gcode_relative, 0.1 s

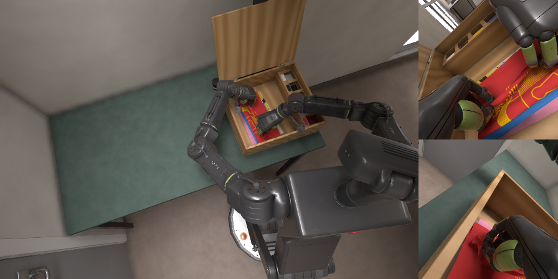R 385 64 33, 2 1 -100, -24 97 0, 0, tips 18 51 119, 21 63 124, 5 43 123, -12 51 122, -28 52 109. L 534 125 33, 0 0 -100, -21 98 0, 0, tips 19 -52 120, 28 -57 126, 4 -43 122, -12 -47 122, -27 -49 110. Base. Camera -19 339 1194, 32 -1 -95, -12 -99 -3

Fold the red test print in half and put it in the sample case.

T1 G91 G1 X0.4 Y-0.2 Z-0.6
T2 G91 G1 X0.0 Y0.0 Z0.0 A0.0 B0.0 C0.0 S0.1
